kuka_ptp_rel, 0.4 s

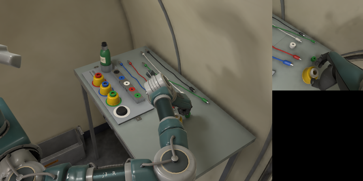R joints 98 40 -97 97 -121 78 -100, 635 -139 66, 1 1 -100, 94 -33 1, 41, tips 15 18 124, 24 75 126, 6 74 125, -10 40 66, -22 39 59. Torso joints 625. Base. Camera 75 -530 794, 49 56 -67, 75 -66 0

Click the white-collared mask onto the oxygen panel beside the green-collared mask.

PTP_REL {A1 -0.61, A2 -0.08, A3 -0.31, A4 0.05, A5 -0.65, A6 -0.46, A7 0.52}
GRIP(41.5)
